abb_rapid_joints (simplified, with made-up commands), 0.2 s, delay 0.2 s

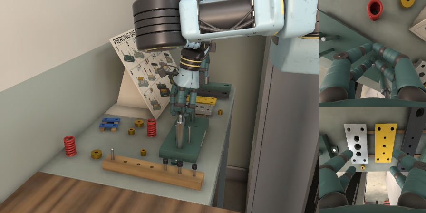R joints 93 58 -106 133 -98 79 -15, 344 -172 936, 0 0 -100, 1 -100 0, 69, tips 19 -43 131, 19 43 131, -19 43 131, -19 -43 131. L joints 85 22 -106 118 -112 84 40, 360 39 893, 17 10 -98, 51 -86 0, 0, tips 19 6 130, 19 -7 130, -19 -9 131, -19 12 131. Torso joints 729. Base. Camera 166 850 1273, 28 -87 -40, -95 -30 -1
T_ROB_R: MoveAbsJ [92.5,57.6,-105.5,132.7,-98.3,79.4,-14.7], v10, fine, tool0;
T_ROB_R: g_MoveTo 69.3;
T_ROB_R: Set_thumb [18.6,-42.7,130.9];
T_ROB_R: Set_index [18.6,42.9,131.2];
T_ROB_R: Set_middle [-18.6,42.9,131.2];
T_ROB_R: Set_ring [-18.6,-42.9,131.2];
T_ROB_L: MoveAbsJ [85.1,21.9,-106.0,117.6,-111.7,83.6,39.8], v10, fine, tool0;
T_ROB_L: g_MoveTo 0.0;
T_ROB_L: Set_thumb [18.6,6.3,130.3];
T_ROB_L: Set_index [18.6,-7.4,130.2];
T_ROB_L: Set_middle [-18.6,-8.6,131.2];
T_ROB_L: Set_ring [-18.6,12.0,130.8];
Set_torso [729.3];
Set_base [0.0,0.0,0.0];

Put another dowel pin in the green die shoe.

T_ROB_R: g_MoveTo 69.6;
T_ROB_R: Set_thumb [18.6,-42.7,130.4];
T_ROB_R: Set_index [18.6,43.4,130.8];
T_ROB_R: Set_middle [-18.6,43.3,130.8];
T_ROB_R: Set_ring [-18.6,-43.4,130.8];
T_ROB_L: MoveAbsJ [85.1,21.8,-106.1,117.5,-111.8,83.6,39.8], v10, fine, tool0;
T_ROB_L: g_MoveTo 17.9;
T_ROB_L: Set_thumb [18.6,16.3,131.3];
T_ROB_L: Set_index [18.6,-17.6,131.2];
T_ROB_L: Set_middle [-18.6,-17.6,131.2];
T_ROB_L: Set_ring [-18.6,17.0,130.8];
